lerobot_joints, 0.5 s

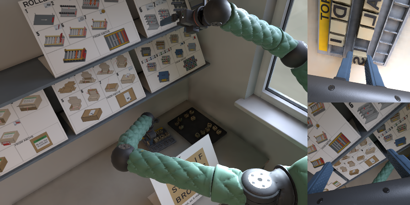R joints 115 -14 -52 80 57 -92 86, 590 440 945, 69 52 -51, 29 -84 -46, 110. L joints 81 62 -108 83 88 -64 -43, 792 569 47, 0 0 -100, -91 -42 0, 25. Torso joints 870. Base. Camera -372 644 1442, 74 -8 -67, -15 -99 -5
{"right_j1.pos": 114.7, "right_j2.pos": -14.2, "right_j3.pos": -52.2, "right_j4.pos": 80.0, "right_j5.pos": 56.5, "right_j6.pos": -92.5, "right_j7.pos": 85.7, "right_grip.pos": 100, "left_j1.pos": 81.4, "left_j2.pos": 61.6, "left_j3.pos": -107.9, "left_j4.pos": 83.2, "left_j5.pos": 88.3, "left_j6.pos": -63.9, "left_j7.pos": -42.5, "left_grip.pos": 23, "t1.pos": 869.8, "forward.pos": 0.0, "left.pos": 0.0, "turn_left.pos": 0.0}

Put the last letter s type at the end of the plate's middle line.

{"right_j1.pos": 114.8, "right_j2.pos": -14.2, "right_j3.pos": -52.2, "right_j4.pos": 80.0, "right_j5.pos": 56.5, "right_j6.pos": -92.5, "right_j7.pos": 85.7, "right_grip.pos": 100, "left_j1.pos": 80.3, "left_j2.pos": 61.3, "left_j3.pos": -107.9, "left_j4.pos": 82.8, "left_j5.pos": 87.7, "left_j6.pos": -62.7, "left_j7.pos": -42.4, "left_grip.pos": 33, "t1.pos": 869.8, "forward.pos": 0.0, "left.pos": 0.0, "turn_left.pos": 0.0}
